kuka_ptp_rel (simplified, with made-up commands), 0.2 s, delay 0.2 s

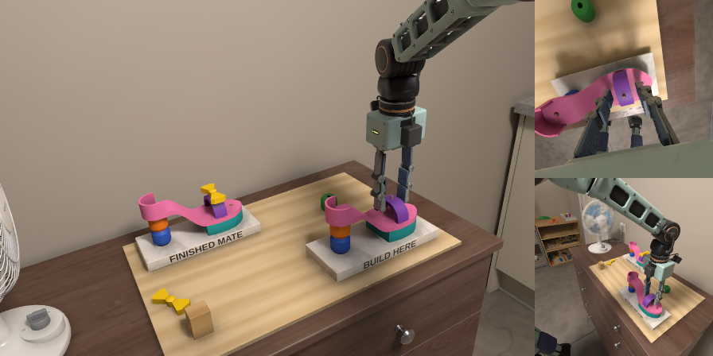R joints 0 41 5 82 -4 57 -16, 606 34 993, 1 0 -100, 37 -93 0, 48. Torso joints 404. Base. Camera -127 327 1444, 89 -5 -46, -10 -99 -8

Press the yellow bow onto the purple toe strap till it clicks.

PTP_REL {A1 -0.42, A2 -2.07, A3 0.15, A4 -1.11, A5 0.16, A6 3.17, A7 0.39}
GRIP(41.9)
